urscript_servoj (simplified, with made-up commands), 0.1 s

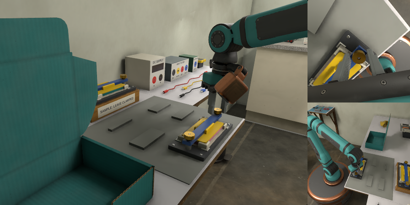R joints 39 -21 130 0 72 -162, 343 -225 859, 0 0 -100, -83 -55 0, 36. Camera 386 539 1160, 20 -91 -36, -97 -23 3
servoj([0.6743, -0.3748, 2.2616, 0.0035, 1.2525, -2.8306])
rq_move(170)

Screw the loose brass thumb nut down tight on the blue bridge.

servoj([0.6741, -0.3744, 2.2612, 0.0029, 1.2535, -2.8739])
